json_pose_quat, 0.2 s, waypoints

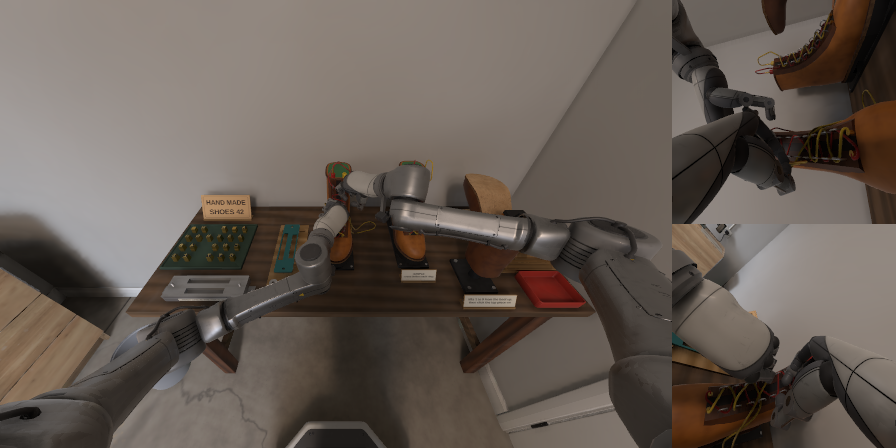R 700 -42 203, 45 13 -88, 48 80 37, 6, tips 17 35 122, 19 66 124, 7 47 80, -11 44 72. L 696 25 172, 89 32 -32, -44 76 -47, 0, tips 19 -45 123, 20 -58 125, 7 -47 71, -11 -46 63. Base. Head 0 42. Camera 139 -1 617, 74 0 -67, 0 -100 0
{"right": {"position": [0.700, -0.042, 0.203], "rotation": [0.200, 0.290, 0.926, 0.135], "gripper": 0.006, "thumb": [0.017, 0.035, 0.122], "index": [0.019, 0.066, 0.124], "middle": [0.007, 0.047, 0.080], "ring": [-0.011, 0.044, 0.072]}, "left": {"position": [0.696, 0.025, 0.172], "rotation": [0.580, -0.342, 0.738, -0.052], "gripper": 0.000, "thumb": [0.019, -0.045, 0.123], "index": [0.020, -0.058, 0.125], "middle": [0.007, -0.047, 0.071], "ring": [-0.011, -0.046, 0.063]}, "base": [0.000, 0.000, 0.000], "head": [0.000, 0.732]}

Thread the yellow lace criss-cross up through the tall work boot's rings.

{"right": {"position": [0.702, -0.057, 0.199], "rotation": [0.174, 0.379, 0.889, 0.187], "gripper": 0.005, "index": [0.018, 0.066, 0.124], "middle": [0.007, 0.047, 0.079], "ring": [-0.011, 0.044, 0.071]}, "left": {"position": [0.698, 0.022, 0.174], "rotation": [0.560, -0.460, 0.676, -0.133], "thumb": [0.020, -0.052, 0.120], "index": [0.021, -0.050, 0.121]}}
